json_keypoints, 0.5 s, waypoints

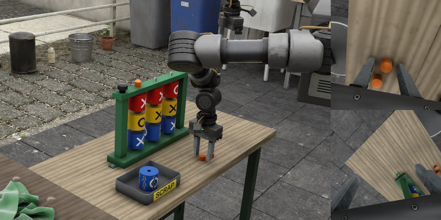R 447 -232 326, 0 0 -100, -70 72 0, 110. L 411 123 22, 0 0 -100, 96 -29 0, 44. Base. Camera 56 1536 783, 31 -87 -38, -93 -36 6
{"right": {"points": [446.9, -232.3, 446.3, 491.8, -279.0, 326.2, 401.5, -185.9, 326.3]}, "left": {"points": [411.8, 122.8, 141.6, 442.0, 113.6, 21.5, 380.8, 132.2, 21.8]}, "base": [0.0, 0.0, 0.000]}

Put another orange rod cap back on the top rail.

{"right": {"points": [446.8, -232.8, 446.3, 491.5, -279.1, 326.1, 401.4, -185.8, 326.5]}, "left": {"points": [411.6, 122.3, 134.9, 425.6, 118.5, 14.9, 397.9, 126.9, 14.8]}, "base": [0.1, 0.0, 0.001]}
